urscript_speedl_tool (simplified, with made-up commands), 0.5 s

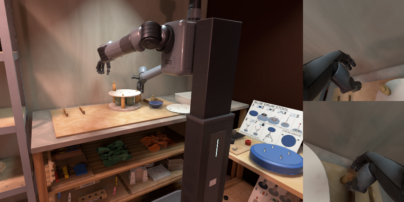R -96 351 1620, 1 100 0, -19 0 98, 42, tips 16 18 123, 26 77 125, 6 77 125, -15 77 121. L -361 165 1488, -1 100 1, 77 2 -63, 49, tips 17 -14 123, 27 -80 124, 6 -79 124, -16 -80 121. Base. Camera 1240, 1 25 97, 100 -2 0

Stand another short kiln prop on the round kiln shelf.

right: speedl(in_tool([0.000, 0.002, 0.055, -0.01, 0.01, 0.00]), a=5)
right: rq_move(236)
right: set_thumb([0.001, 0.015, -0.003])
right: set_index([-0.002, -0.024, -0.003])
right: set_middle([0.000, -0.019, -0.001])
right: set_ring([0.001, -0.022, 0.000])
left: speedl(in_tool([0.000, 0.000, 0.000, 0.00, 0.00, 0.00]), a=5)
left: rq_move(124)
left: set_thumb([0.000, 0.000, 0.000])
left: set_index([0.000, 0.000, 0.000])
left: set_middle([0.000, 0.000, 0.000])
left: set_ring([0.000, 0.000, 0.000])
set_base([0.000, 0.000, 0.000])
